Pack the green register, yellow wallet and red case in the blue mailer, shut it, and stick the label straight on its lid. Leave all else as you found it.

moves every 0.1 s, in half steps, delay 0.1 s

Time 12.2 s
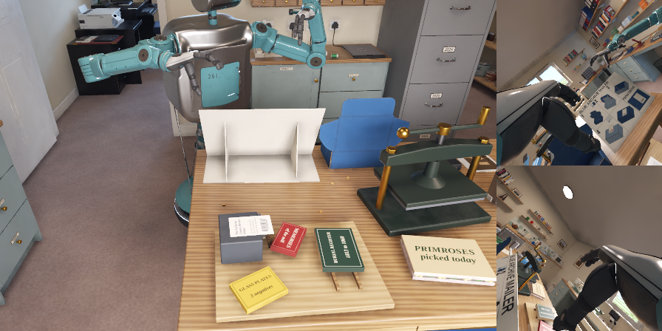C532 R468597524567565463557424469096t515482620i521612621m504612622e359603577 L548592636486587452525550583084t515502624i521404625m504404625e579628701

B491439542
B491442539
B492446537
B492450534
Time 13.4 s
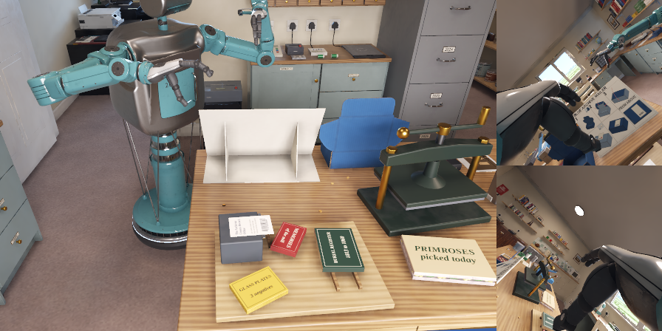C532 R462597506575564483563424486096t515482620i521612621m504612622e342603528 L508592636500587450501550587084t515502624i521404625m504404625e520628707

B500498501
B501496502
B502491505
B503486508
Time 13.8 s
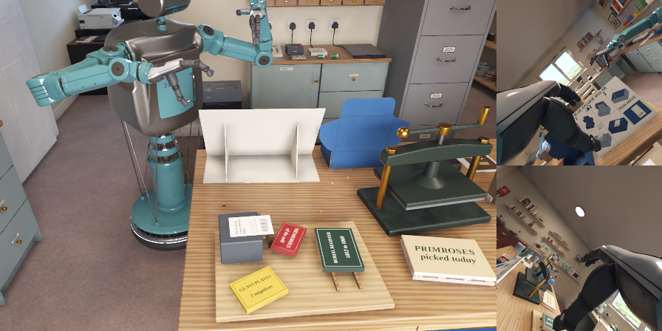C532 R462597506575565484563424487096t515482620i521612621m504612622e342603526 L507592636500587450500550587084t515502624i521404625m504404625e518628707

B504481511
B505477513
B506473515
B507469518
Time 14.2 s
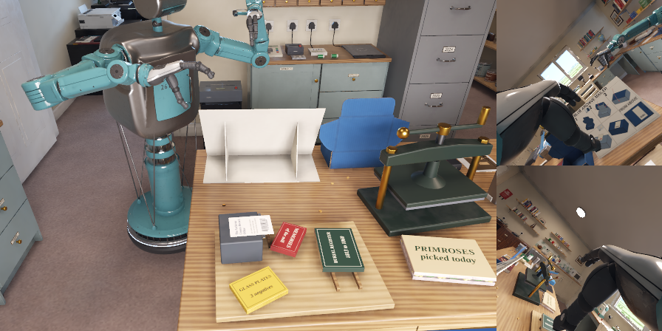C532 R463597501575565486563424489096t515482620i521612621m504612622e342603517 L504592632502587450498550587084t515502624i521404625m504404625e512628704

B507464520
B508461522
B510457524
B511454526
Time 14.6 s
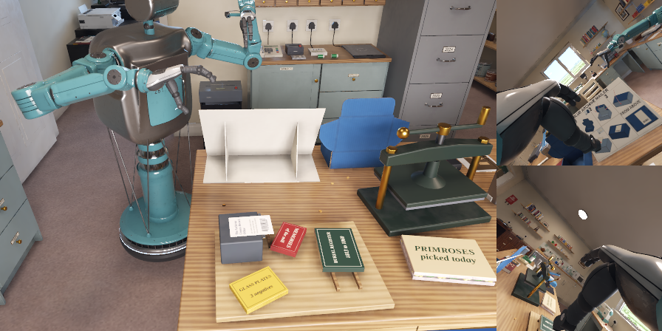C532 R464597492576565491564424492096t515482620i521612621m504612622e343603501 L497592625505587450493550586084t515502624i521404625m504404625e502628697

B511451528
B512447530
B513444532
B514442534
